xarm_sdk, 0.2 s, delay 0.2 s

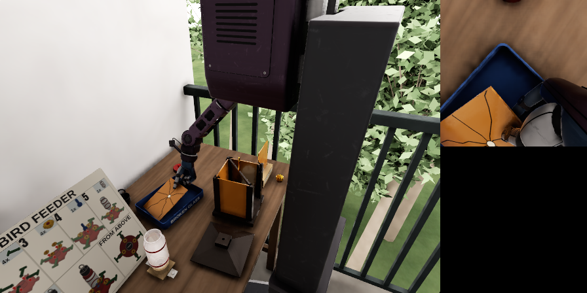R 411 -89 815, 7 86 -50, -4 -50 -87, 0, tips 12 34 104, 18 45 105, 5 44 106, -9 36 47, -18 35 43. Base. Camera -147 423 1450, 47 -70 -53, -84 -54 -4
arm.set_servo_cartesian([410.6, -88.9, 815.5, -120.0, 0.0, -4.4])
arm.set_gripper_position(0)
arm.move_thumb(11.7, 34.5, 103.6)
arm.move_index(18.0, 44.5, 104.6)
arm.move_middle(4.7, 43.6, 105.7)
arm.move_ring(-8.5, 36.1, 46.7)
arm.move_little(-18.3, 34.8, 42.5)
base.move(0.0, 0.0, 0.0)

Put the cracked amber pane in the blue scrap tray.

arm.set_servo_cartesian([410.7, -88.9, 815.7, -120.0, 0.0, -4.4])
arm.set_gripper_position(121)
arm.move_thumb(11.8, 25.4, 104.2)
arm.move_index(18.9, 53.8, 104.9)
arm.move_middle(4.6, 54.7, 105.2)
arm.move_ring(-8.5, 36.1, 47.7)
arm.move_little(-18.3, 34.8, 43.5)
base.move(0.1, 0.0, 0.0)
